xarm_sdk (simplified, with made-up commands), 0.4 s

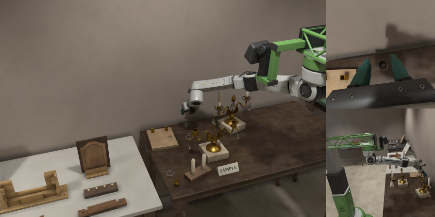R 1001 319 900, 65 0 -76, 0 -100 0, 48. Base. Camera -653 1020 1947, 83 -27 -49, -33 -94 -3
arm.set_servo_cartesian([1001.1, 318.8, 899.7, 179.9, -40.6, 0.0])
arm.set_gripper_position(431)
base.move(0.0, 0.0, 0.0)

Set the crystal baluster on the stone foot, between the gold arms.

arm.set_servo_cartesian([1003.6, 317.2, 897.7, 179.9, -40.9, 0.1])
